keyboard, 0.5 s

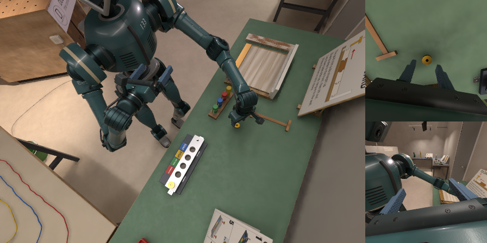R -147 414 392, 43 7 90, 88 -25 -40, 110. L 181 788 351, 1 100 0, -87 1 -50, 50. Base. Camera 1663, -12 90 42, 99 13 0

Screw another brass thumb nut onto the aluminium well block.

L> a1 f33 s2
